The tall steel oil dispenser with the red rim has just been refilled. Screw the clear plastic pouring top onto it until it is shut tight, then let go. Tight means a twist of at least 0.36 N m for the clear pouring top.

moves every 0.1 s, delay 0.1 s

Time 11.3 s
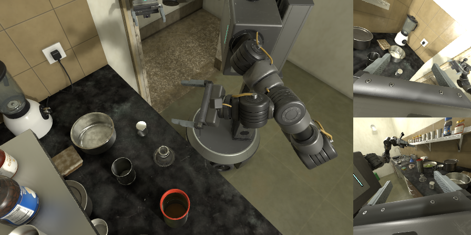C557 R470658469526507404404497474110e490687574 L498643351411529535524465591110e603669325

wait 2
L499502500501499498500
L498505500504497495500
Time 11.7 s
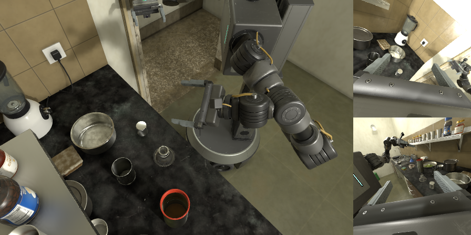C557 R470658469526507404404497474110e490687574 L498643351411529535524465591110e603669325

L496510501507495491495
L494515501510491486500
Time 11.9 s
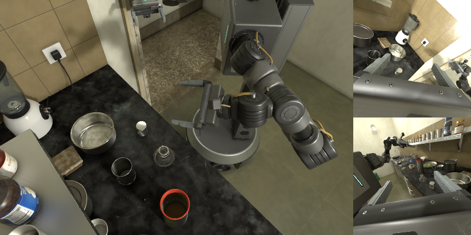C557 R470658469526507404404497474110e490687574 L498644351411532534520461590110e603668324

L492520501513487481492
L491524500516483478500
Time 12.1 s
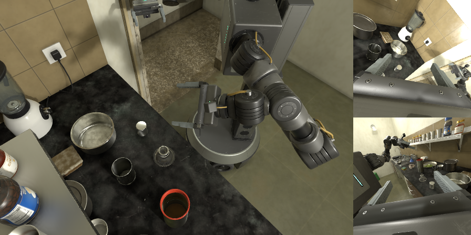C557 R470658469526507404404497474110e489687574 L496647351413539530510453588102e602665324

R500500501 L490526500517480478497e485469492
L490527500516478478500e485463493
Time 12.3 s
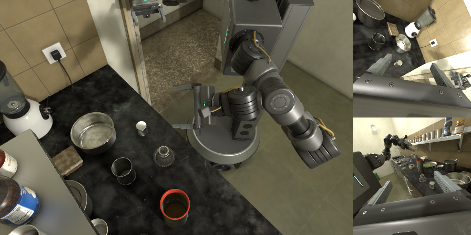C557 R470658469526507404404497474110e489687574 L495652351416549525491443582099e599660322

L490527500515476479497e484454497
L490527500514475480500e483450499
